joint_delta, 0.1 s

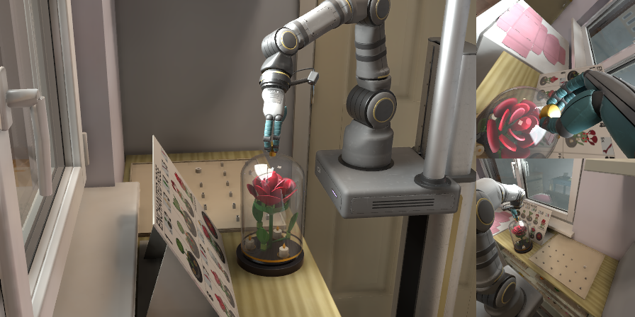R joints -18 3 17 104 29 44 -50, 377 312 273, 1 2 -100, 34 94 2, 19, tips 12 23 104, 18 53 105, 3 55 105. Torso joints 586. Base. Camera 612 1474 711, -13 -92 -37, -99 13 1

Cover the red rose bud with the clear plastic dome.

R501502499498500501499485t503523492i499485495m501491496 B500500500
